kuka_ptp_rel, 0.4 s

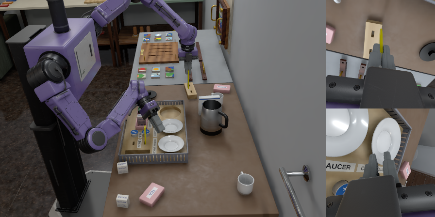R joints 30 17 111 108 -122 -161 80, 447 -95 84, 55 -50 -67, 49 -45 74, 14. L joints 129 36 26 93 -37 -65 -31, 542 295 171, 1 0 -100, -97 -23 -1, 5. Torso joints 764. Base. Camera 651 -1191 937, -14 82 -56, 99 13 -5

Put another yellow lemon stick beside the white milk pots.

R: PTP_REL {A1 -11.89, A2 -7.64, A3 19.41, A4 10.72, A5 -12.43, A6 -0.46, A7 -25.05}
L: PTP_REL {A1 3.76, A2 -7.19, A3 3.63, A4 9.60, A5 0.48, A6 3.23, A7 10.70}
L: GRIP(6.7)
SET_torso({t1 -0.9})
